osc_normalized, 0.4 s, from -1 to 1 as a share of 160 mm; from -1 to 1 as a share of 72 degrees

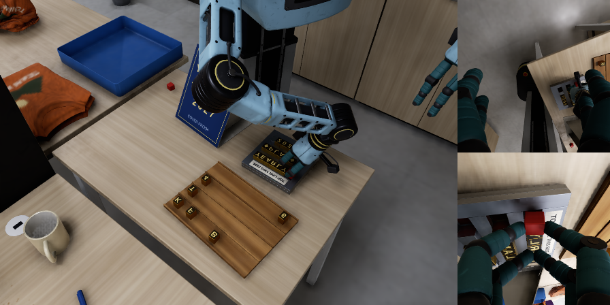R 315 -174 54, -34 -29 -89, 38 -91 15, 17, tips 18 -15 131, 19 18 131, -19 6 128, -19 -7 127. L 511 38 361, 0 0 -100, 0 -100 0, 112, tips 19 66 131, 19 -66 131, -19 -66 131, -19 66 131. Base. Camera 811 -626 836, -59 32 -75, 47 88 0

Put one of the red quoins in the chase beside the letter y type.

[-0.017, -0.008, -0.013, 0.000, 0.000, 0.000, 0.97, 0.000, 0.000, 0.000, 0.000, 0.000, 0.000, 0.000, 0.000, 0.000, 0.000, 0.000, 0.000, 0.000, 0.000, 0.000, 0.000, 0.000, 0.000, -1.00, 0.000, 0.000, 0.000, 0.000, 0.000, 0.000, 0.000, 0.000, 0.000, 0.000, 0.000, 0.000, 0.000, 0.000, 0.000]
